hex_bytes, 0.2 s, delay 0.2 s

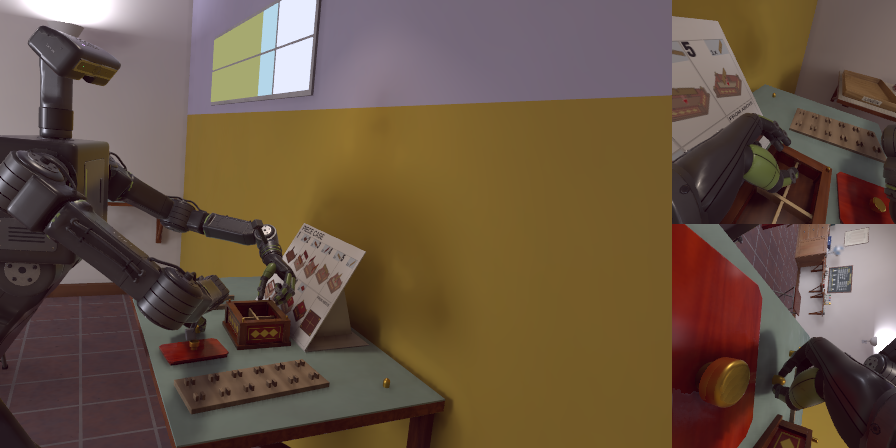R -324 517 1306, 19 71 68, -96 0 27, 3, tips 15 34 124, 16 60 125, 6 44 66, -9 41 58, -21 39 53. L -136 417 1311, -26 70 -67, -92 3 39, 34, tips 15 -22 125, 23 -71 126, 6 -71 126, -10 -40 66, -22 -39 60. Base. Camera 535, 1 15 99, 100 -10 0

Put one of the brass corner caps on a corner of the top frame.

75E70771B86980B86EFFF800800800800800800800800800800800800800800800800800800800800800A51800800800800800800800800800800800800800800800800800800
